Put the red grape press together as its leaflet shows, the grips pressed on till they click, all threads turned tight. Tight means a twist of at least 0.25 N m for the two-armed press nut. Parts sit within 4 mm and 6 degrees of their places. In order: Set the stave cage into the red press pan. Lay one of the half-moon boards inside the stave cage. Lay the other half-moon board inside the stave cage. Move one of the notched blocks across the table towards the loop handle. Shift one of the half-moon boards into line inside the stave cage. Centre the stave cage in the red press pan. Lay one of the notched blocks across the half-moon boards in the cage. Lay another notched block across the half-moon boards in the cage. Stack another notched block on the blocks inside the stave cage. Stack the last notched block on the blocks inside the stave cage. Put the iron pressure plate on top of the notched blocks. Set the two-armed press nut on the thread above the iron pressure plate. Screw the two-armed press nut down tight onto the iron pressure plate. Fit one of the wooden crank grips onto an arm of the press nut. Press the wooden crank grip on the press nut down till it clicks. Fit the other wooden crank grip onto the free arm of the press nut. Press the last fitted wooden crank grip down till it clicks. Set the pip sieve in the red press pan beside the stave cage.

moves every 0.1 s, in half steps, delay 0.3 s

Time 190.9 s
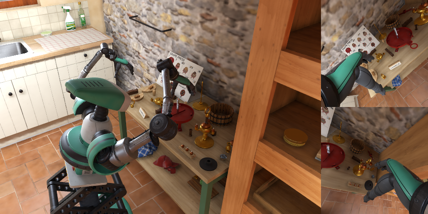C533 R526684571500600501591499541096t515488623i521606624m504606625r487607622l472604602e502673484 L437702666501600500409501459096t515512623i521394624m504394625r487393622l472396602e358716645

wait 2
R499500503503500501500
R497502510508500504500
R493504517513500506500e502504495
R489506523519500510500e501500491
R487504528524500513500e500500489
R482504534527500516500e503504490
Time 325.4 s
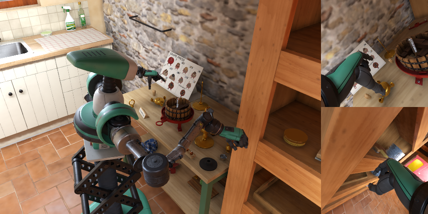C533 R590704489541591492589458482018t515524624i515570626m506543574r490540566l479539560e495680430 L492729682533594511411535470072t515512623i515395624m506457574r490460566l479461560e387732637

hold
hold
hold
hold
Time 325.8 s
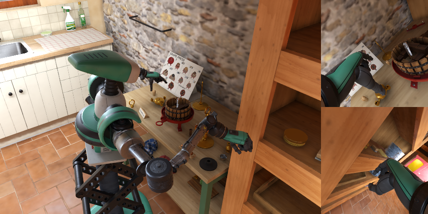C533 R593704483541591492589458482018t515524624i515570626m506543574r490540566l479539560e498680424 L494729677533594511411535470072t515512623i515395624m506457574r490460566l479461560e391732631

hold
hold
hold
L521490486t500495502i500511502
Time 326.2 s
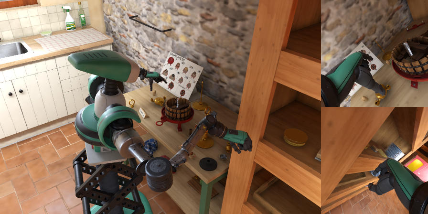C533 R592704484542591492589458482018t515524624i515570626m506543574r490540566l479539560e498680424 L494730678533594511411535470072t515512623i515395624m506457574r490460566l479461560e391732631

L547480471497498503500t500489502i500517502
L571472456494496508500t500489501i500516501
L584468449493494511500t500488500i500511500
L589468445491492512500t500490500i500511500
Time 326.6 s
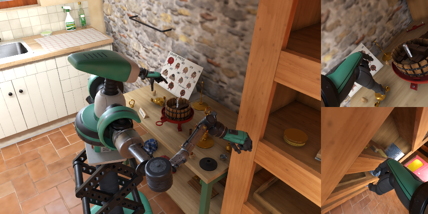C533 R592704484542591492589458482018t515524624i515570626m506543574r490540566l479539560e498680424 L499728674532594510411534469062t515507624i515405626m506457574r490460566l479461560e394731634

L589474445489490512500t500489500i500512500
L589482445490490514500t500489500i500504500e598454550
L591490445490490514500t500490500i500504500e614478523
L593500444489492512500t500499500i500505500
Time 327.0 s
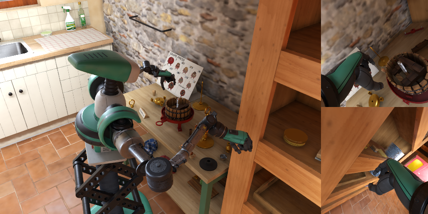C533 R593704484542591492589458482018t515524624i515570626m506543574r490540566l479539560e498680424 L515722664524597506410525463042t515495625i515418626m506457574r490460566l479461560e404723646

L594510441489492510500t501487498i502520496m500500498r500500498l500500498
L591522440489492510500t500498500i500501500m500499500r499500500l500501500
L588532442489492512500t500498500i500499500r500500501l500500501
L583544447489492512500i499490501m500500501r500500501l500500501
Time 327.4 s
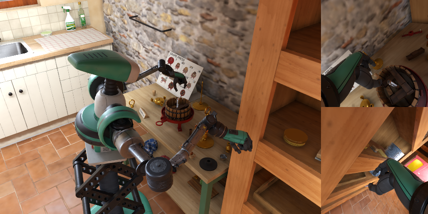C533 R592704484542591492589458482018t515524624i515570626m506543574r490540566l479539560e498680424 L534721653513599500411512455030t515486625i515426626m506457574r490460566l479461560e428717652

L580554451489492510500
L574562453489490510500
L571568454489490510500
L569572456489492510500
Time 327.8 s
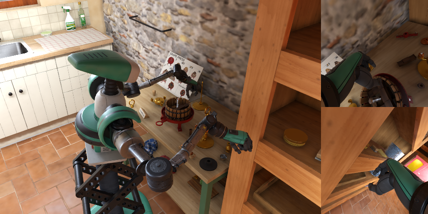C533 R593704484542591492589458482018t515524624i515570626m506543574r490540566l479539560e498680424 L554731640503600491414498448026t515482625i515426625m506456574r490460566l478461560e455719641

L568574457489492510500
L566576460488492508500
L563576461489494506500
L543572472493496505500
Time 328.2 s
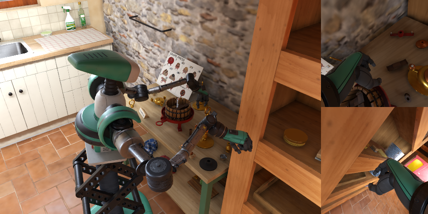C533 R592704484542591492589458482018t515524624i515570626m506543574r490540566l479539560e498680424 L567744631496599484418487444027t515482625i515424625m506457574r490460566l478461560e466719633

L520564484
L507540495
L500516500
hold
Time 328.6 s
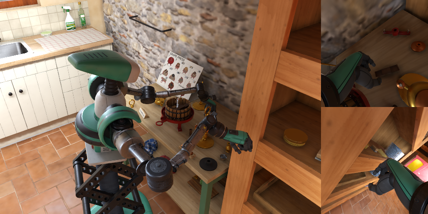C533 R593704484541591492589458482018t515524624i515570626m506543574r490540566l479539560e498680424 L578759624491597478421479442027t515482625i515424625m506457574r490460566l478461560e477715621

hold
hold
L501522497
L501544497497502499500
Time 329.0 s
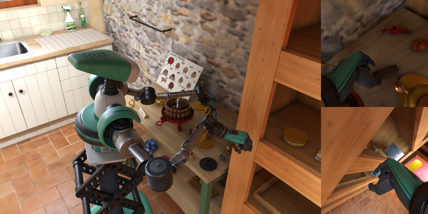C533 R592704484542591492589458482018t515524624i515570626m506543574r490540566l479539560e498680424 L579762624491597478421480442027t515482625i515424625m506457574r490460566l478461560e478716619

L501556497497504499500
L500556500
L498546501
L497532499
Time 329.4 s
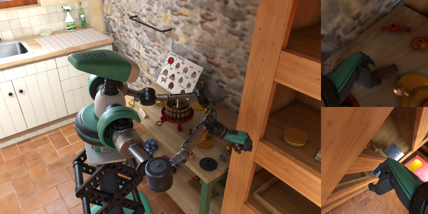C533 R592704484542591492589458482018t515524624i515570626m506543574r490540566l479539560e498680424 L579768623492597477421479443027t515482625i515424625m506457574r490460566l478461560e478717618

L500516500
L500504500
hold
Lt500496500i500502501
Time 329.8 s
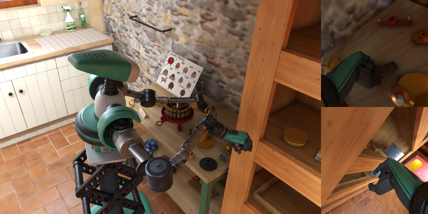C533 R593704484542591492589458482018t515524624i515570626m506543574r490540566l479539560e498680424 L579777623491597477420479443027t515482625i515424625m506457574r490460566l478461560e478718616

Lt500494500i500504501
Li500504500
Lt500495500i500506500
Lt500496500i500506500
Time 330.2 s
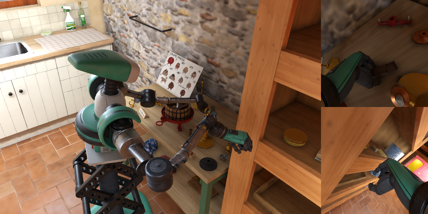C533 R592704484542591492589458482018t515524624i515570626m506543574r490540566l479539560e498680424 L579777623492597477420480443025t515480625i515425626m506457574r490460566l478461560e478718615

Lt499496500i499505500
Lt500496500i500506500
Lt500495500i500507500
Lt500496499i500505499
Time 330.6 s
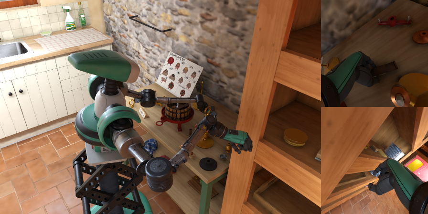C533 R592704484542591492589458482018t515524624i515570626m506543574r490540566l479539560e498680424 L579777623492597477420480443015t516474625i516432626m506457574r490460566l478461560e478718615

Lt501488497i502512496m500500498r500500498l501500498
Lt502481494i503518493m500500497r500500497
Lt502480493i503520493m500500497r500500497l501500497
Lt502479493i503520493m500500497r500500497
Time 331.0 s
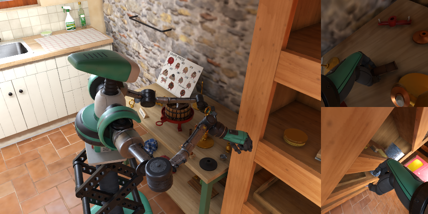C533 R592704484542591492589458482018t515524624i515570626m506543574r490540566l479539560e498680424 L579777623492597477420480443013t515473625i515434626m506457574r490460566l478461560e478718615

Lm500500497r500500497l501500497
Lm500500497r500500497
Lt501480494m500500497r500500497l500500498
Lm500500497r500500497l500500498
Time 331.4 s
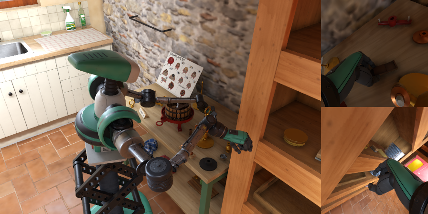C533 R592704484542591492589458482018t515524624i515570626m506543574r490540566l479539560e498680424 L579777623492597477420480443010t516471624i516435625m506456570r490460562l479461556e478718615

L500496500
L500480500m500500497r500499498l500499498
L499458504500502500500
L489432523500514500500
